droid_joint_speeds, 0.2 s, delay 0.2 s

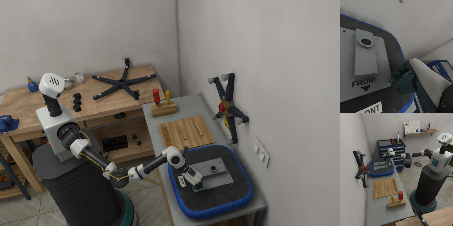R joints 34 55 74 23 -84 42, 463 -686 110, 0 0 -100, 50 -87 0, 3, tips 15 37 124, 24 55 126, 6 55 125, -10 41 61, -21 40 55. Torso joints 328. Base. Camera -69 -1362 1337, 40 66 -64, 82 -57 -7

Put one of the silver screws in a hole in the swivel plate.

[0.01, -0.04, -0.09, -0.04, 0.08, -0.03, 1.00, 0.000, 0.000, 0.000, 0.000, 0.000, 0.000, 0.000, 0.000, 0.000, 0.000, 0.000, 0.000, 0.000, 0.000, 0.000, 0.000, 0.000, 0.000, 0.00]
